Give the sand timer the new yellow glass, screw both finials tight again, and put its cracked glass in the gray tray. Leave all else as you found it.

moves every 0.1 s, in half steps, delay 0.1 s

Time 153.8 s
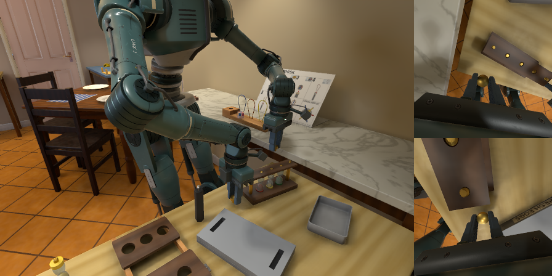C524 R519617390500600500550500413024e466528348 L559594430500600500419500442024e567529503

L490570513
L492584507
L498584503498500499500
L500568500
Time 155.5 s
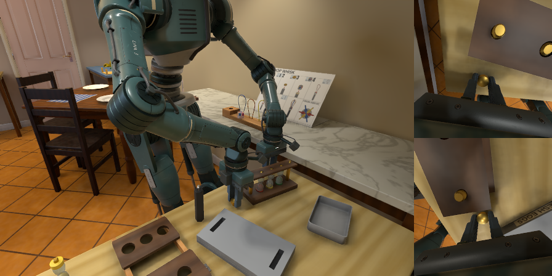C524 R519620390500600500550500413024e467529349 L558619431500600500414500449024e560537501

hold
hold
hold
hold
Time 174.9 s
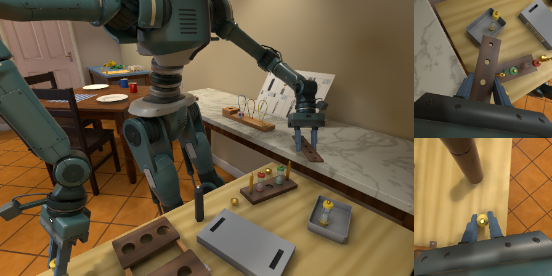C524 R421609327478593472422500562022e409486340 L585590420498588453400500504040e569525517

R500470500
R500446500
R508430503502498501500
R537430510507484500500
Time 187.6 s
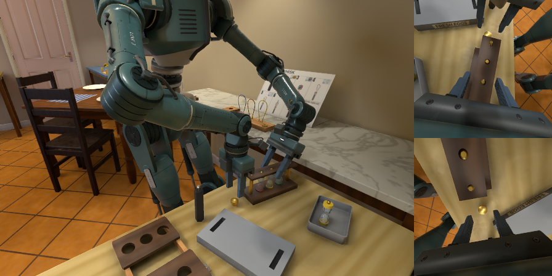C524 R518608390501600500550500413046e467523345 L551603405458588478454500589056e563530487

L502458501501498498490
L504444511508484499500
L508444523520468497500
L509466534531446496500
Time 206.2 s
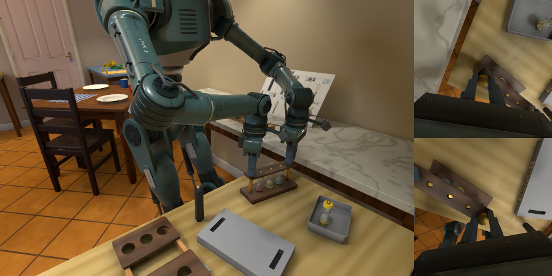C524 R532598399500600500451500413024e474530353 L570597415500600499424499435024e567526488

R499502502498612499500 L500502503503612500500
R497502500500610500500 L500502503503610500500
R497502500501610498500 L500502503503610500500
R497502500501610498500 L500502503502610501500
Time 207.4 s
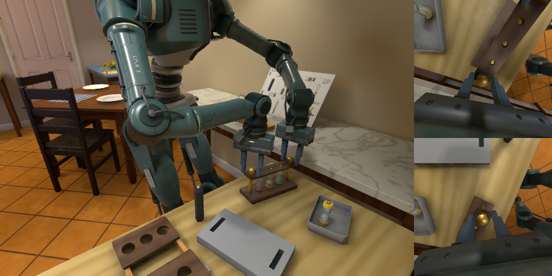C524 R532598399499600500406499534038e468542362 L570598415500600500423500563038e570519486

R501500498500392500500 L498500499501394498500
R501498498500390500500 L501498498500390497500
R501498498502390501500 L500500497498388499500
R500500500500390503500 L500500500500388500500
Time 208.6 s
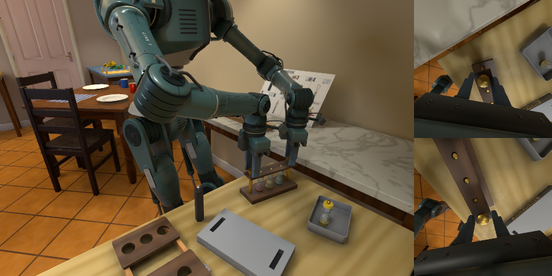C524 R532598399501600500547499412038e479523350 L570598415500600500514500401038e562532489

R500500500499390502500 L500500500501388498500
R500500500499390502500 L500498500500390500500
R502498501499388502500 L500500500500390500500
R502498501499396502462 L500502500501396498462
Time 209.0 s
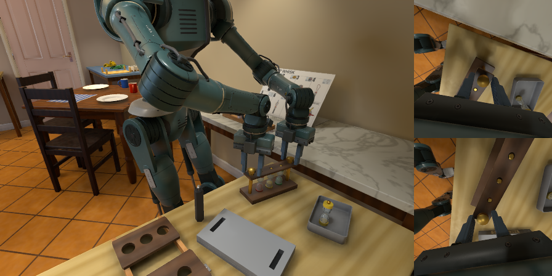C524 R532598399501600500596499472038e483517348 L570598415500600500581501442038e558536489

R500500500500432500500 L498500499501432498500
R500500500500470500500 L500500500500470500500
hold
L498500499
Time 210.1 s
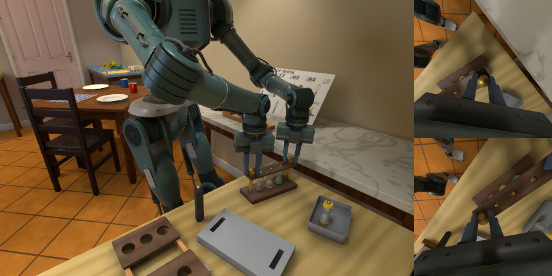C524 R532598399500600500599500484024e483517348 L570598415500600501587500451024e558536489

R502500501501612498500 L500500500499612502500
R500500500502612497500e484524505 L500500500499612502500
R500500500501612496500 L500502500500612503500
R500500500500612497500 L499502502502610501500
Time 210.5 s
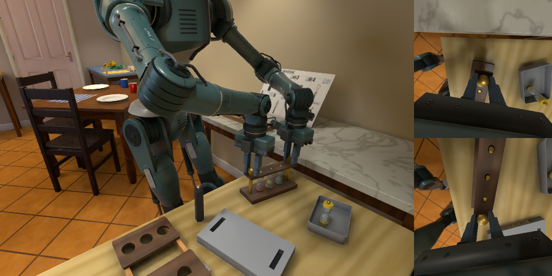C524 R532598399500600500556500417024e480522350 L570598415501600500524500403024e563531489

R500500500500610497500 L499502502502610501500
R500500500500610497500 L499502502502610501500
R499500502500612497500 L499502502502610501500
R499500502500612497500 L499502502502610501500
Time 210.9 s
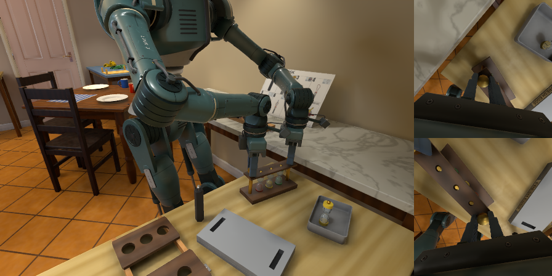C524 R532598399500600500479500402024e476529352 L570598415501600499448500415024e566527489

R499500502500610497500 L499502502502612501500
R499500502501610498500 L500502503502612501500
R499500502501610498500 L500502503502610501500
R499500502501612498500 L500502503502610501500
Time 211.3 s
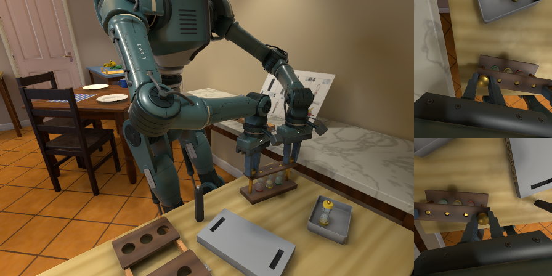C524 R532598399499600499415499448024e472535357 L570598415500600499402500479024e569522488

R499500502500612497500 L500502503502612501500
R499502502500610497500e482524521 L500502503502612501500
R499502502500604497500 L500502503502604501500e504490495
R499502502500566497500 L500502503503566500500
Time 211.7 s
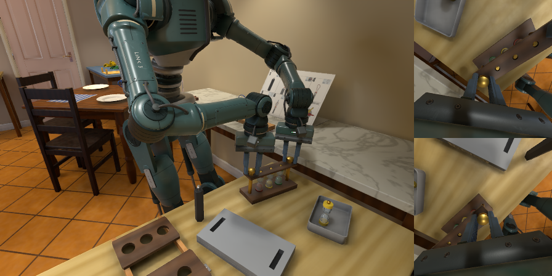C524 R532598399498600500403499525024e468541361 L570598415500600499417501556024e570519487

R499502502500526497514 L500502503503526500514
R499502502500506497500
R500500500500496497500 L502502501502496501500
R501498498500458500500 L501498498502458501500
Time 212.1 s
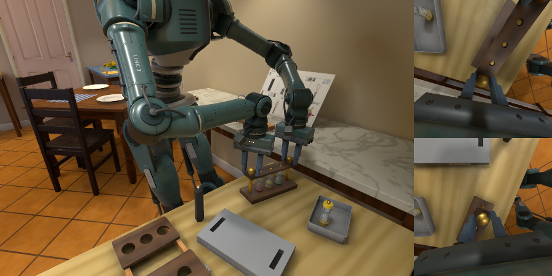C524 R532598399499600500410499544038e467542362 L570598415500600499430501572038e570519487

R501500498500416500500 L501498498500416500500
R501500498500394500500 L500500500501394498500
R500500500500388500500 L500500500501390498500
R503498500499388502500 L500500500498388499500
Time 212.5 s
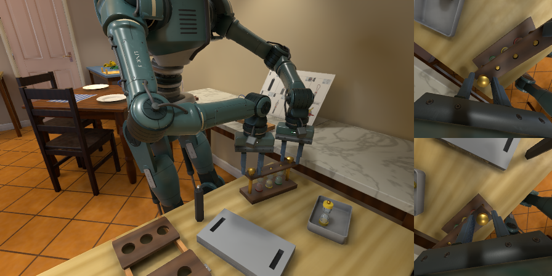C524 R532598399500600499401500486038e471536357 L570598415500600500402500521038e569522487

R501500498499388502500 L501500498498388499500
R501500498500390503500 L500500500500388500500
R500500500500390503500 L500500500501388498500
R502500501502388501500 L500500500501388498500
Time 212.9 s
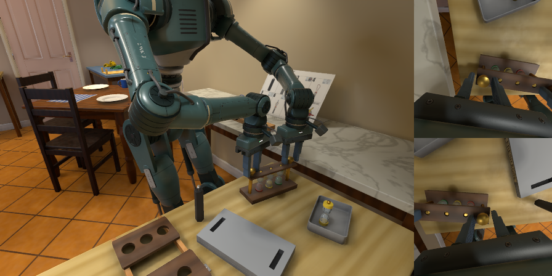C524 R532598399500600499442499419038e475530353 L570598415500600500418500443038e566526488

R502500501500388500500 L498500499500390500500
R500498500500390500500 L498500499498390499500
R500498500499390502500 L500500500500390497500
R500500500499388502500 L501498498501388498500
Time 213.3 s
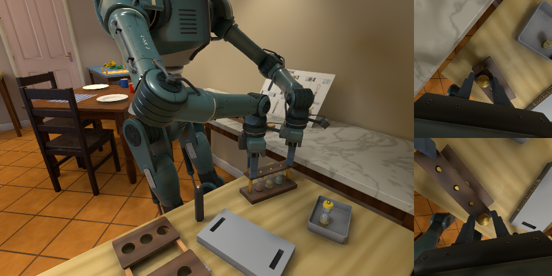C524 R532598399501600500518499402038e478524350 L570598415500600500484500401038e563530489

R500500500499388502500 L501500498500388500500
R500500500500390503500 L500500500500390500500
R502500501500390503500 L499500502500390500500
R503500500499390502500 L498500499500390500500
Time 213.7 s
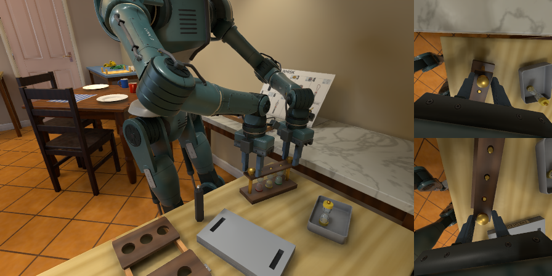C524 R532598399500600500583500445038e482519349 L570598415500600500560500420038e559535489

R501498498500396500462 L498500499501396498462
R500498500500432500500 L500500500501432498500
R500500500500470500500 L500500500500470500500
R502500501500492500500
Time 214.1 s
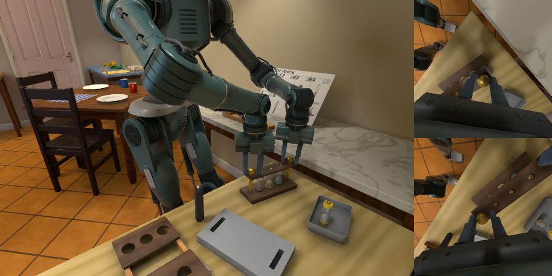C524 R532598399501600500600499502025e484515348 L570598415500600501595500469025e556538489

hold
L498500499500500500500
hold
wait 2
R503500502500542500500 L500500500500542500500
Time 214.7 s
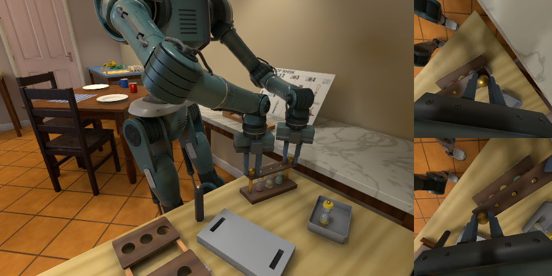C524 R532598399501600500600499504024e484515348 L570598415500600501595500470024e556538489

R502500501501584498500e492516504 L500500500500582500500
R502500501501602498500 L500500500499602502500
R502500501501604498500 L500500500499602502500
R502500501501604498500 L500500500499600502500
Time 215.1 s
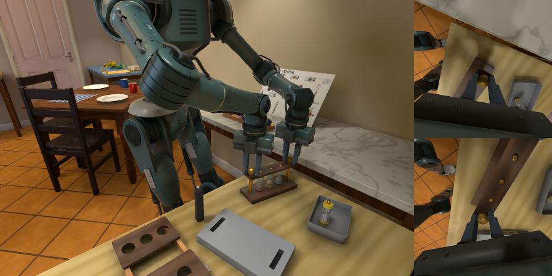C524 R532598399500600500582500443024e482519349 L570598415500600500557500418024e560534489

R502500501502604497500 L500500500500602500500
R503500500501602496500 L500500500502602501500
R503500500501602496500 L500500500500602503500
R503500500500602497500 L500500500500602503500
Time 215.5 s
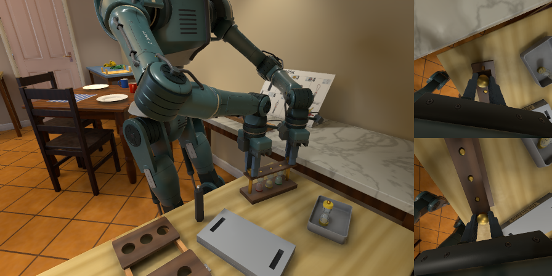C524 R532598399500600500521500402024e478525350 L570598415501600500487500401024e564529489

R503502500500602497500 L499502502502602501500
R502502501500602497500 L499502502502602501500
R500502500500602497500 L499502502502602501500
R500502500500602497500 L499502502502602501500
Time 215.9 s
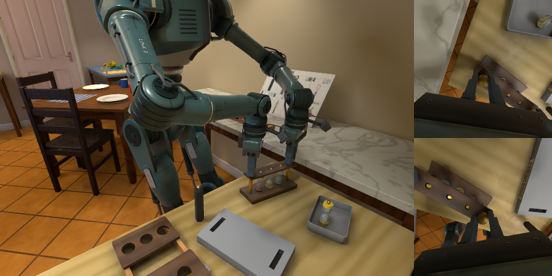C524 R532598399500600500450500413024e474530353 L570598415501600500424500435024e567525488

R500502500498602499500 L500502503502602501500
R500502500498602499500e486522515 L500502503502602501500
R500502500498598499500 L500502503502596501500
R498502499498570499500 L500502503502568501500
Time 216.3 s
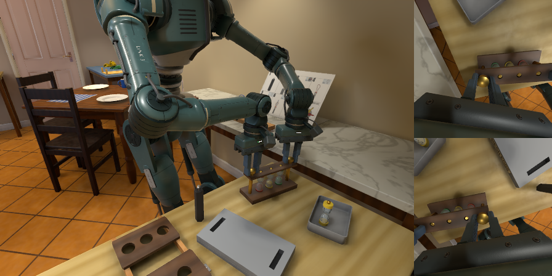C524 R532598399499600500405499469024e471535357 L570598415501600499400501502024e569521487

R498502499498540499500 L500502503502540501500
R498502499498522499500 L500502503502524501500
R498502499498520499500 L500502503502520501500
R498502499500520500500 L500502503502518501500
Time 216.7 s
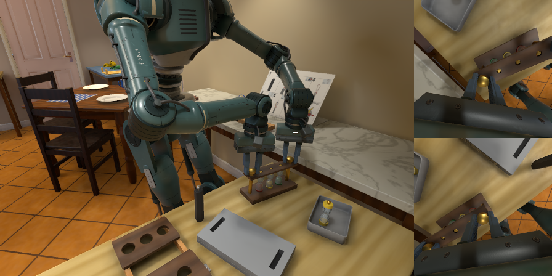C524 R532598399499600500400499492024e470537358 L570598415500600499403501526024e570520487

R498502499500522500500 L500502503502522501500
R497502500500536497500 L500502503502536501500
R497502500500548497500 L500502503502548501500
R497502500500542500500 L500502503502542501500
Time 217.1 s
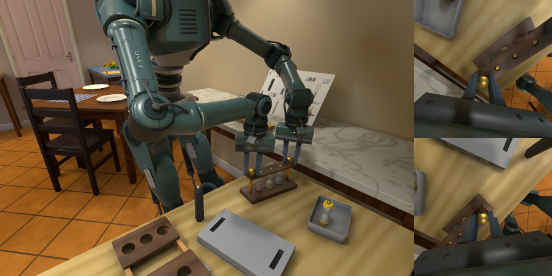C524 R533598399499600500401499517024e469539360 L570598415500600499413501549024e570519487

R497502500500530500500 L500502503502528501500
R497502500500522500500 L500502503502520501500
R497502500500520500500 L500502503502520501500
R497502500500518500500 L500502503502520501500
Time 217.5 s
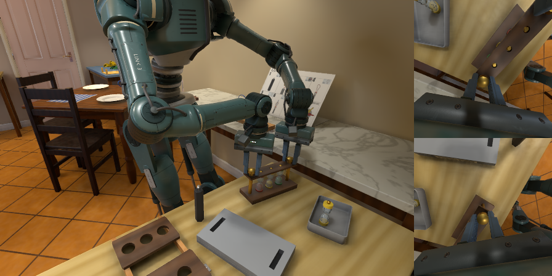C524 R533598399499600500407499536024e468541362 L570598415500600499424501565024e571518486

R497502500500518500500 L500502503502518501500
L500502503502512501500
R497502500500504500514 L500502503502504501514
R497502500500502500500 L500502503502502501500
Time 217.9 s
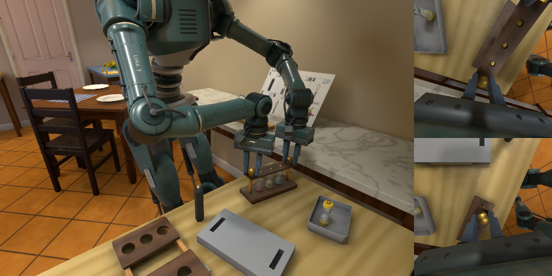C524 R533598399499600500410499544026e468542362 L570598415500600499430501572029e571518486

R497502500500496500500 L503500500502494501500
R500500500501458498500 L501498498500458500500
R502500501500416500500 L498498499500416500500e491520506
R503498500500392500500 L500500500501394498500
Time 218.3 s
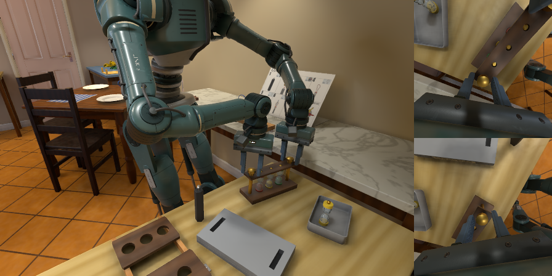C524 R532598399499600500401499516038e469540360 L570598415500600500413500548038e570520487

R501498498500388500500 L500500500501388498500
R501500498500390500500 L501500498500388500500
R500500500499390502500 L500500500498388499500
R500500500499390502500 L500500500500390497500
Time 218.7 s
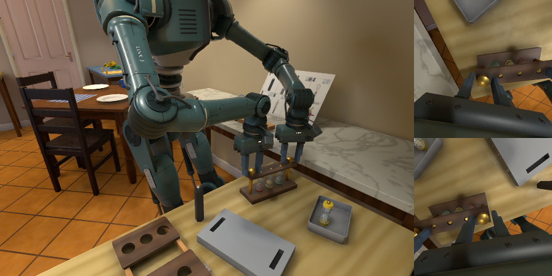C524 R532598399500600499420500440038e473533355 L570598415500600500405500470038e568524488

R500500500499390502500 L498500499501390498500
R500500500500388503500 L498500499500388500500
R503500500500388503500 L500500500500388500500
R503500500500388500500 L500500500500390500500
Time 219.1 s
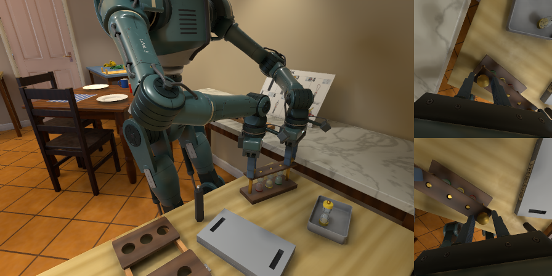C524 R532598399500600499488499401038e477527352 L570598415500600500456500410038e565528489

R500500500500388500500 L500500500501390498500
R500498500500390503500 L498500499501390498500
R500498500500390503500 L500500497498388499500
R500500500499390502500 L500500500498388499500
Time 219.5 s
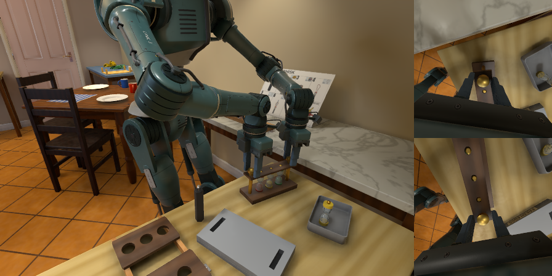C524 R532598399500600500563500423038e480521349 L570598415500600500534500406038e561533489

R500500500500388500500e522466491 L500500500501390498500
R502500501500388500500 L500500500501390498500
R503500500499396502462 L500500500500396500462
R500500503499432502500 L500500500500432500500
